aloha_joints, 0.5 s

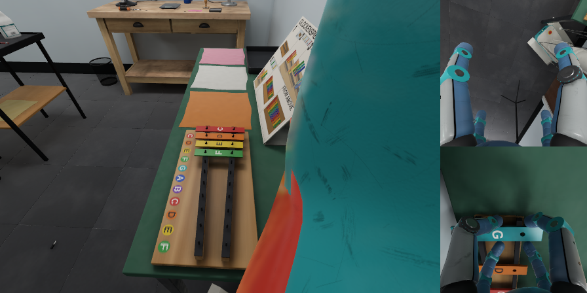R joints -30 85 -75 112 -30 -27 122, -98 -488 25, 0 -1 -100, 96 -27 0, 43, tips 0 -28 123, 28 0 123, 0 28 123, -28 0 123. L joints 85 58 -52 88 -82 111 -40, 485 271 509, 0 -1 -100, 0 -100 1, 126, tips 0 73 123, 73 0 123, 0 -73 123, -73 0 123. Torso joints 647. Base. Head -60 45. Camera 116 -70 423, 35 -61 -71, -87 -50 0
[1.483, 1.017, -0.912, 1.532, -1.436, 1.944, -0.697, 1.00, 0.000, 0.073, 0.123, 0.073, 0.000, 0.123, 0.000, -0.073, 0.123, -0.073, 0.000, 0.123, -0.520, 1.486, -1.301, 1.948, -0.516, -0.478, 2.129, 0.34, 0.000, -0.028, 0.123, 0.028, 0.000, 0.123, 0.000, 0.028, 0.123, -0.028, 0.000, 0.123, 0.647, 0.000, 0.000, 0.000, -1.047, 0.784]

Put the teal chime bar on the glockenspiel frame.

[1.483, 1.017, -0.912, 1.532, -1.437, 1.944, -0.697, 1.00, 0.000, 0.073, 0.123, 0.073, 0.000, 0.123, 0.000, -0.073, 0.123, -0.073, 0.000, 0.123, -0.516, 1.480, -1.302, 1.943, -0.513, -0.477, 2.126, 0.27, 0.000, -0.023, 0.123, 0.023, 0.000, 0.123, 0.000, 0.024, 0.123, -0.023, 0.000, 0.123, 0.647, 0.000, 0.000, 0.000, -1.047, 0.783]
